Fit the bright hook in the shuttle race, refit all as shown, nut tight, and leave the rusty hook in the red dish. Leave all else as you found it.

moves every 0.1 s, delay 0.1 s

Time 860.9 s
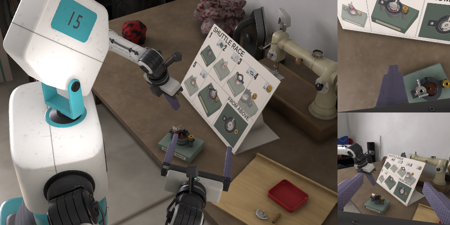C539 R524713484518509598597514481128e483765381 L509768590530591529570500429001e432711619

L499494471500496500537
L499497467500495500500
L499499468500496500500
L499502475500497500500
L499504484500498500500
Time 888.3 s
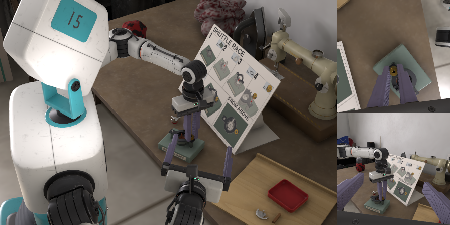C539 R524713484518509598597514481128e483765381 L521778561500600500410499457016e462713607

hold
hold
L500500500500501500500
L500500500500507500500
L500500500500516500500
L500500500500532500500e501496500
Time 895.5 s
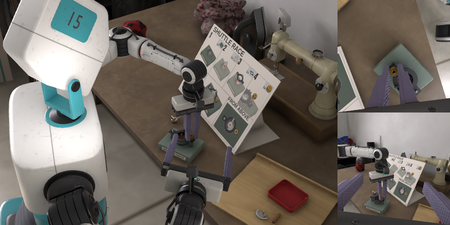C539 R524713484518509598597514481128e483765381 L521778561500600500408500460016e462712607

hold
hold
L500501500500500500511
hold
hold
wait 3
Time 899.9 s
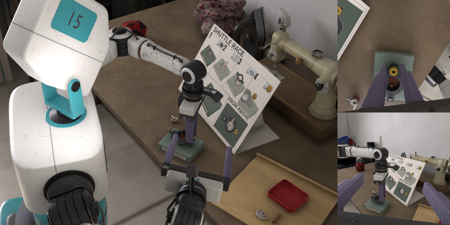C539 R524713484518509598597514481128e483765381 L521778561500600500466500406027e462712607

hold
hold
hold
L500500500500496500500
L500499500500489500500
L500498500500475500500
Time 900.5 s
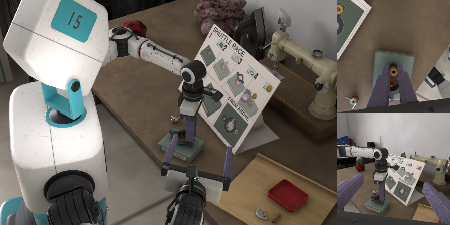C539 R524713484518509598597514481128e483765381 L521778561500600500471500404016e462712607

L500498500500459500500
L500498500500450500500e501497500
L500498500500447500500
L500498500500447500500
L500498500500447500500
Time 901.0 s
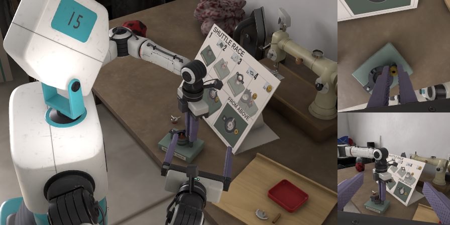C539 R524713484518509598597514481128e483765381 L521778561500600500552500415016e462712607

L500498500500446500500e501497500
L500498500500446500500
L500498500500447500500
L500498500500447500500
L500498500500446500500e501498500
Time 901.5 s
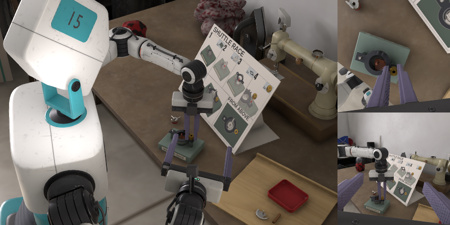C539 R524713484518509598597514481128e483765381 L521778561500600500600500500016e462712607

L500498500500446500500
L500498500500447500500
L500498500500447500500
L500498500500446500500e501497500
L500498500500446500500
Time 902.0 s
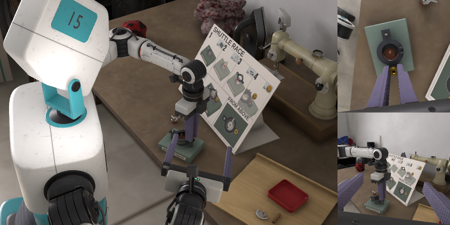C539 R524713484518509598597514481128e483765381 L521778561500600500552500586016e462713607

L500498500500447500500
L500498500500447500500
L500499500500446500500e500497501
L499501500500446500500
L500500500500447500500
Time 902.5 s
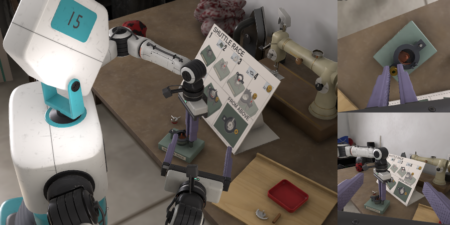C539 R524713484518509598597514481128e483765381 L521777561500600500453500588016e462712607

L500500500499447500500
L500500500499459500500
L499498500500480500500
L500497500
hold
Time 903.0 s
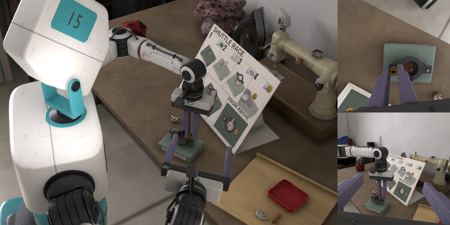C539 R524713484518509598597514481128e483765381 L521777561500600500408500539016e462712607

L500500500
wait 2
L498494501500504500500e498495502
L496488503500508500500e495493503
L493489508500512500500e492494505
L489493512500516501500e487495508
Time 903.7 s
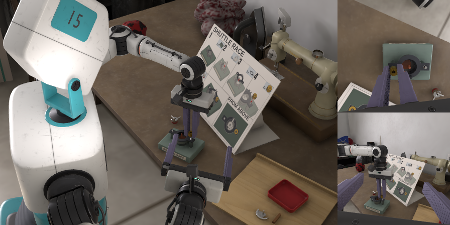C539 R524713484518509598597514481128e482765381 L520774561501600500410501544016e461711608

L487495514500517501500e485498509
L486497514500517500500
L486500514500517500500
L487500515500517501500
L487501514500517501500
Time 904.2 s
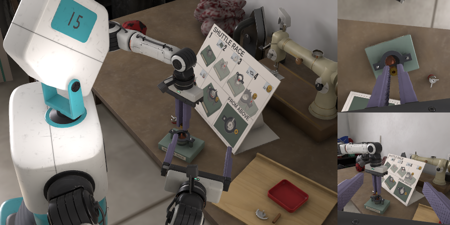C539 R524713484518509598597514481128e483765381 L513772569501600500429501570016e452710613

L486501514500517500500
L486501515500517500500
L486502515500517500500
L486503514501517501500
L487503514501517501500
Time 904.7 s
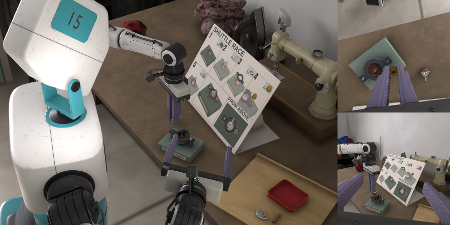C539 R524713484518509598597514481128e483765381 L505772577500600499456501590016e442711617

L487505514500517500500
L487506514500517500500
L488508513500518500500
L488509512500518500500
L489511512500517500500
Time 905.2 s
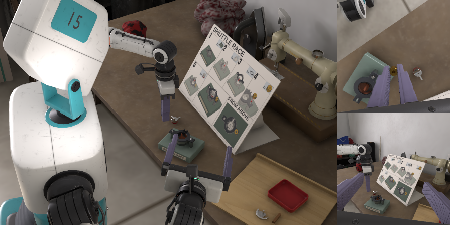C539 R524713484518509598597514481128e483765381 L498775584500600500488500599016e432712619

L490513511500517500500
L491516509500517500500
L493517507500517500500
L495518506500517500500
L496518505501517500500e495500501
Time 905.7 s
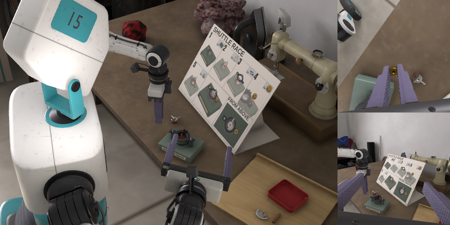C539 R524713484518509598597514481128e483765381 L493783590500600499521501598016e424714620

L497518503501516500500
L499517501500515500500
L500514500500509500500
L500510500
L500505500
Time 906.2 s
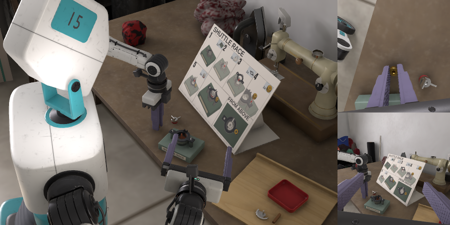C539 R524713484518509598597514481128e483765381 L492793591499600500547500588016e423715620

hold
hold
L500501500499500500514
hold
L500501500500500500500
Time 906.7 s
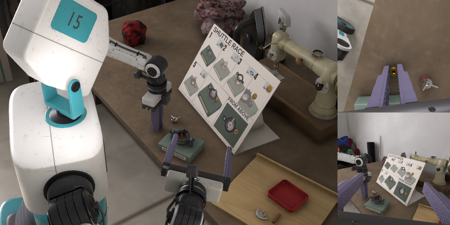C539 R523713484518509598597514481128e483765381 L492794591500600499547501588016e423715620

hold
hold
hold
L500497500
L500491500
L500484500
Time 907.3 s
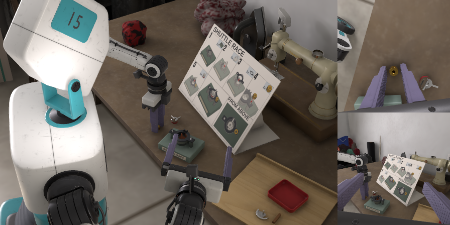C539 R524713484518509598597514481128e483765381 L492793591500600500547500588030e423715620

L500478500
L500479500
L500484500
L500491500
L500497500
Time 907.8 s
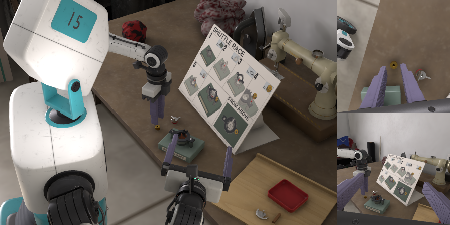C539 R524713484518509598597514481128e483765381 L492783591500600500547500588030e422714620

L500499500
hold
hold
L500500500500507500540
L500500500500516500540
L500500500500527500540
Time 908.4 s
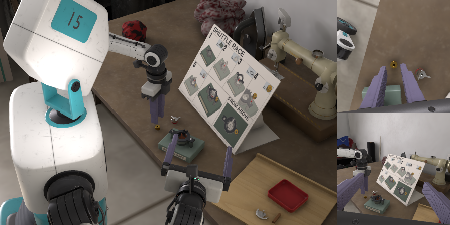C539 R524713484518509598597514481128e483765381 L492783591500600500551500586030e422713620

L500500500500536500540
L500501500500540500540
L500499500500538500540e499497501
L500492500500523500540
L501484500501508500520
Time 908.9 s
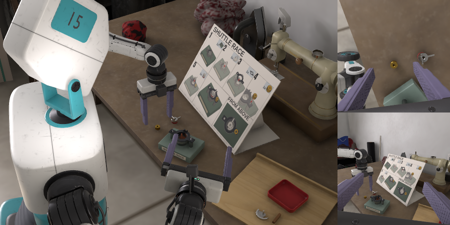C539 R524713484518509598597514481128e483765381 L492783591500600500593500538094e423713620

L501479499502506500500
L503477497504509501500
L506481492506512502500
L511486488508515501500
L513490486508516501500
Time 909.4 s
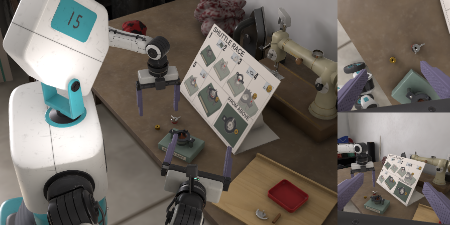C539 R523713484518509598597514481128e483765381 L493772590499600506598500520114e427711620

L514493484508516501500
L515496483508516500500
L516498483507516499500e527494491
L516499483507516499500
L516500483507516498500
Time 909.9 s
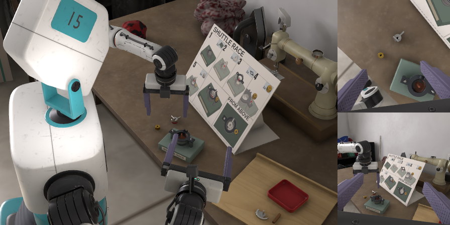C539 R524713484518509598597514481128e483765381 L501769581502598521599500488114e443709616

L516501483507516498500
L516502483507516498500
L516504482507516497500
L515506483507516496500
L512509488506514496500
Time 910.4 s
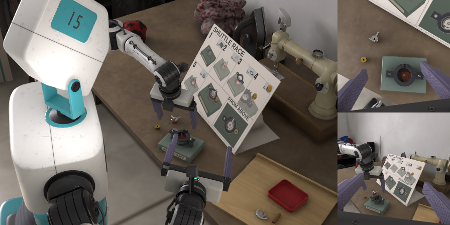C539 R524713484518509598597514481128e483765381 L510770571514594532591500458114e456708610

L508510493504510497500
L503506497502506499500
hold
L500500500
hold
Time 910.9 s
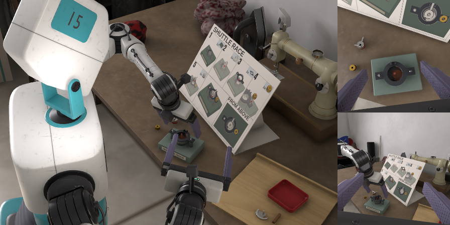C539 R524713484518509598597514481128e483765381 L514773567523591535583501444114e460709608

L500501500
L500506500
L500511500
L500513500
L500513500500500499500
L500512500
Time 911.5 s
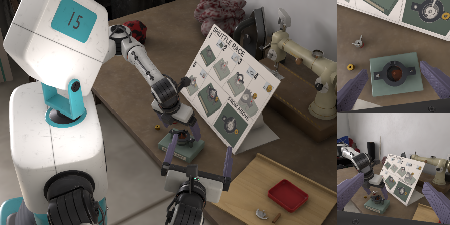C539 R524713484518509598597514481128e483765381 L514777567523591535583501444114e460711608

L500509500
L500505500
hold
hold
hold
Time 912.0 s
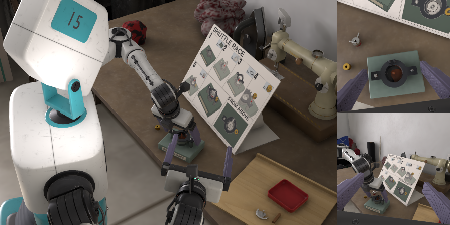C539 R524713484518509598597514481128e483765381 L514781567524590535583500444114e460713608

L500500500500500500460
L500500500500500500460
L500500500500500500460
hold
L500500500500500500460
L500500500500500500490
L500500500500500500490
L500500500500500500490
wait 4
R499504507498499500460 L500494500
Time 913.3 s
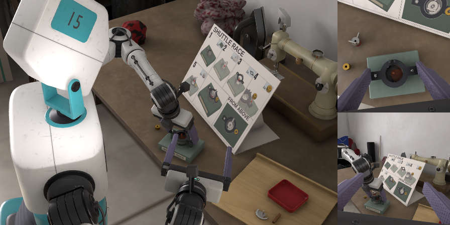C539 R524713484518509598597514481128e483765381 L514781567524590535583500444096e460713608

R498509516496497499460 L499487501
R496515527493495498460 L498482508
R495520536490494498500 L496480517
R494524542488493497460 L492484531
R494525544487492497463e535492532 L488489543e457493520
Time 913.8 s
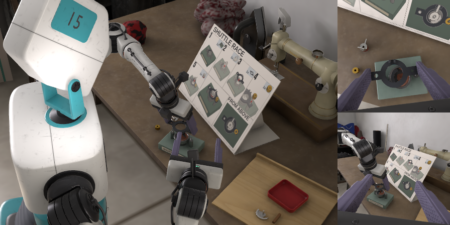C539 R522720498510521597599509488088e492762385 L513773573524590535583500444096e456710611

R494525545487492497500e534493539 L487493549
R493526544487492497500 L487496551
R494527544487492498500 L486498551
R494526544487492497500 L486498550
R494525544487492497500 L488498545
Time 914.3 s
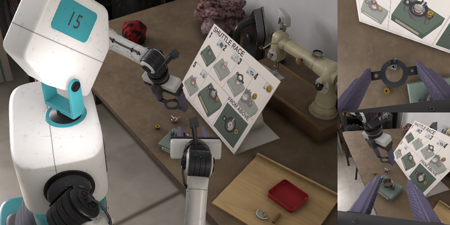C539 R518735522497544590600502502055e509757405 L505770600524591535583500444096e430709620

R494525544487492497500 L490499538
R494525544488492497500 L493499527
R494525544488493497500 L495499518
R495526543487493497500 L497500508
R495527542487492497500 L499500503
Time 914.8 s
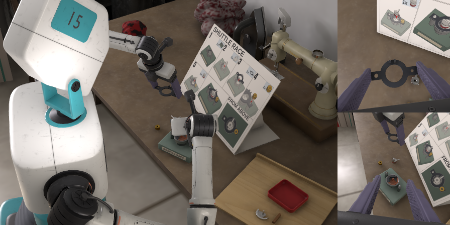C539 R515749547487565575598499518055e518749431 L501770616524591535583500444096e415711620

R495529540488492497500e496484550
R495530537488492497500
R496531530489493497500
R497530521491495497500
R498524512494497498500
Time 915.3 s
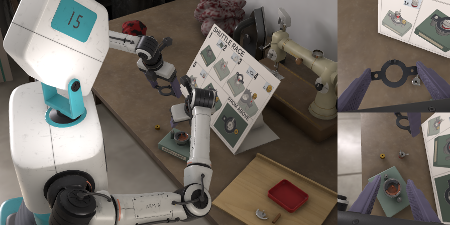C539 R513765566481581556595500532055e516739457 L500770617524590535583500444096e415711620

R499516505497498499500
R499509501
R500503500500499500500
hold
hold
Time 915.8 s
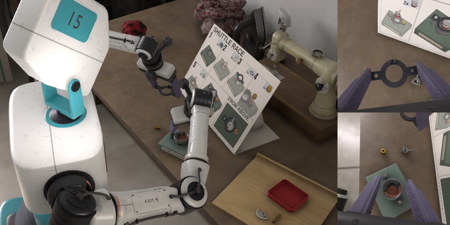C539 R512772568481584551593500536055e514738462 L501770616524590535583500444096e414711620

R499504501499501500467
R499509501
R500512501
R501512500
R500510500
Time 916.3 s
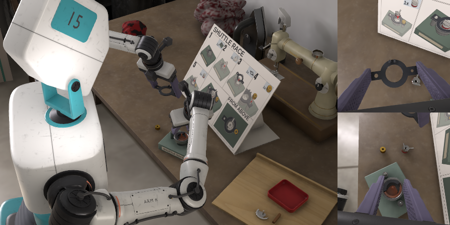C539 R512776568481584551594500535030e513739463 L501770616524590535583500444096e414711620

R500508500
R500505500
hold
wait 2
R500500499500500500478
hold
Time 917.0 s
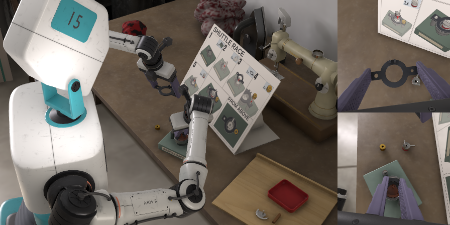C539 R512779568481584551594500535022e512740462 L501770616524590535583500444096e414711620

R500500500
hold
hold
hold
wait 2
R500493500
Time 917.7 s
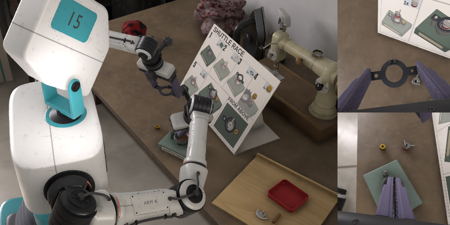C539 R512779568481584551594500535004e512740462 L501770616524590535583500444096e414711620

R501486499500501500500
R507478496500506500500
R516474491500512500500
R527478483500516500500e509497484
R535485476500517500500
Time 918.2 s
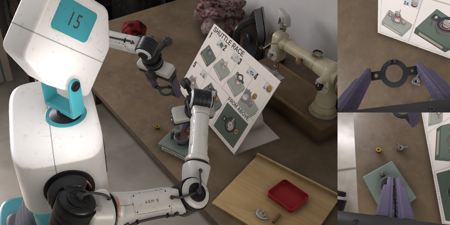C539 R516770566486584553597500526004e515737460 L501770616524591535583500444096e414711620

R540493473500518500500
R542498473500518500500
R542501472500518500500
R541502472500518500500
R541503472500519500500
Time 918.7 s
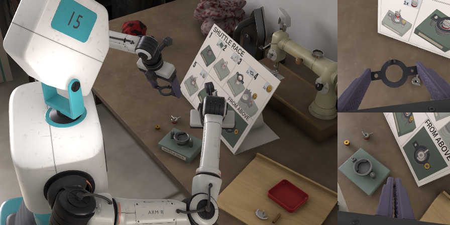C539 R537766552505584555600500492004e520738447 L501770616524591535583500444096e414711620

R541503471500519500500
R542502471499518500500
R542502471499518500500e502500487
R542502471500518499500e501502488
R541503470500518499500
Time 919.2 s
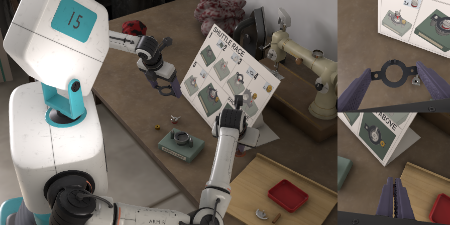C539 R561767536523584549590500457004e522738437 L500770616524590535583500444096e414711620

R541503470500519500500
R541504470500519500500
R540506471500518499500
R539509471500518499500
R534515475500517499500
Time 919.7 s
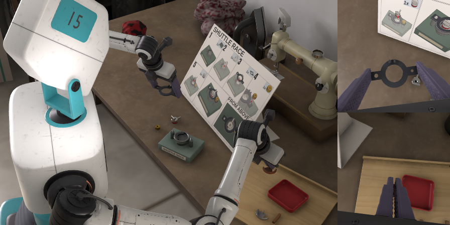C539 R584769519539584538570500429004e523737431 L501770616524590535583500444096e414711620

R527520480499515500500
R516520488499511500500
R507515494500507499500
R502508498500504499500
hold
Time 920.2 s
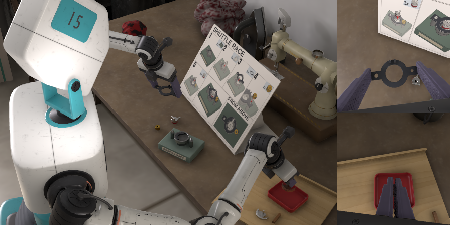C539 R596778510547584527551500414004e522739432 L501770616524591535583500444096e414711620

hold
hold
R500507498
R500513496
R500517496
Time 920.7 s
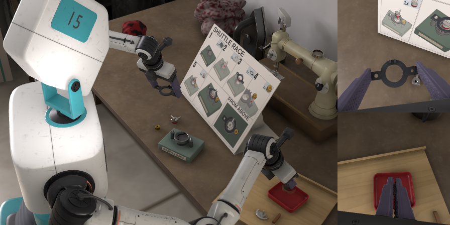C539 R596780510548584527550499413004e522740432 L500770616524590535583500444096e414711620

R500516499501500500500
R500514500
R500510500
hold
R500501500
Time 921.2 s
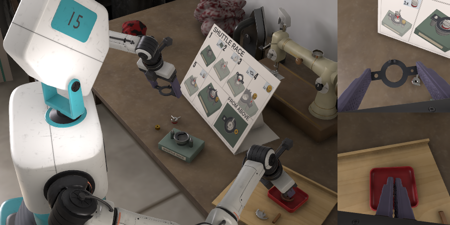C539 R596788509548584527550500413004e521743430 L501770616524590535583500444096e414711620

R500501500
hold
R500501500500500500518
hold
hold
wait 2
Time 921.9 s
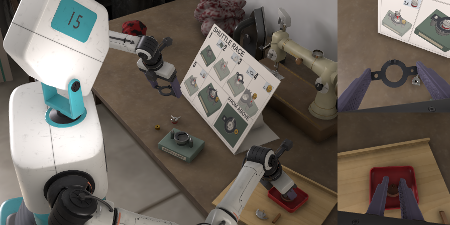C539 R596788509548584527550500413022e521743430 L501770616524591535583500444096e414711620

hold
R500491500500501500528
R499483499500503500500
R494478494500509501500
R488478489499515501500
R481484486499518501500
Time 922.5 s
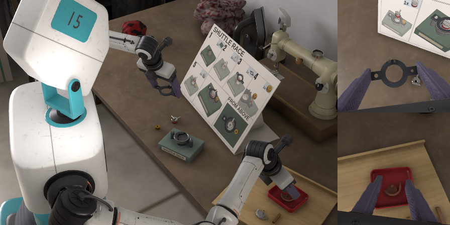C539 R595782508549584524544500410050e521741430 L501770616524591535583500444096e414711620

R477492483500519501500
R475497481500518501500e499503492
R474500481499518501500e502495491
R474504481499518502500e504490492
R476508482499518502500e504490493
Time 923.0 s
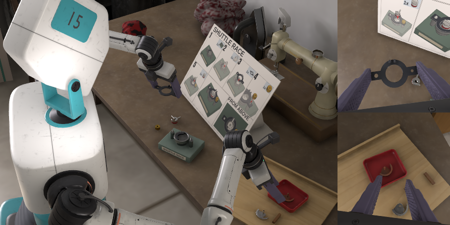C539 R583777499553584506511500401050e522741427 L501770616524591535583500444096e414711620

R483511487499515502500e503492497
R490512492500510501500e503492500
R496508496500505501500
hold
hold
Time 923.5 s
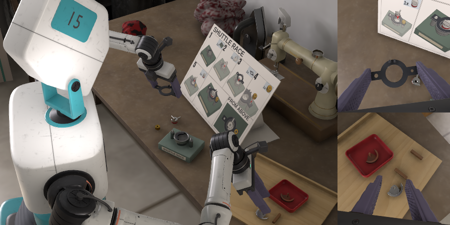C539 R575782492552585494488500401050e523737424 L501770616524590535583500444096e414711620

hold
R500505498500500500474
R501509496e501497496
R501512497e501497496
R501511499500501500500e500499499
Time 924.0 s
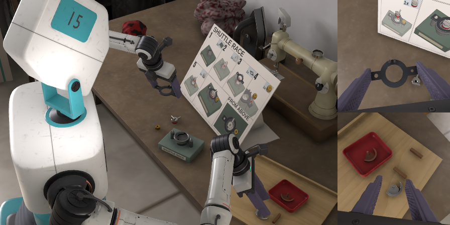C539 R575784492551586493487500401050e523737424 L501770616524590535583500444096e414711620

R500511500e500501500
R500509500
hold
R500501500
hold
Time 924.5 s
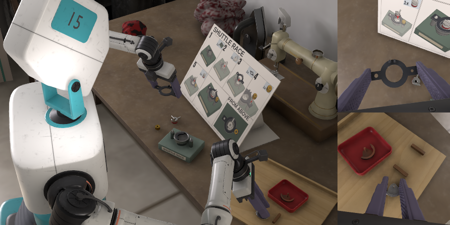C539 R575789491551586493486500401024e523737423 L501770616524590535583500444096e414711620

hold
R500500500500500500476
hold
hold
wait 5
R500493500
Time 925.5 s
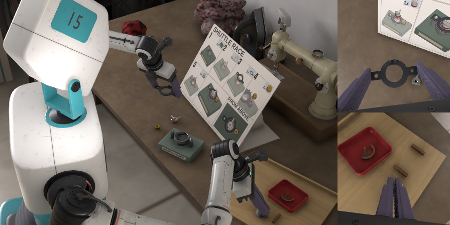C539 R575789491551586493486500401004e523737423 L501770616524590535583500444096e414711620

R500484500500498500500
R498475503500493500500
R496470507500487500500
R492471512500484500500
R488475518500483501500
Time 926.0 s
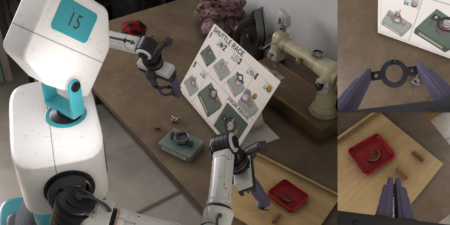C539 R574779493552585499497500400004e524733421 L501770616524591535583500444096e414711620

R485480522500482501500
R482485526500482500500
R480490527500483500500
R479492528500483500500
R478495528500482500500
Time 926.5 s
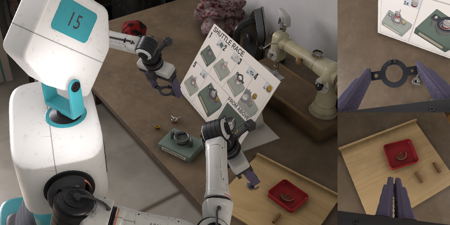C539 R565769505549586515530500405004e526729422 L500770616524590535583500444096e414711620

R478497528500482500500
R479498528500483500500
R478498528500483500500
R478498528501482501500
R478497528501482501500
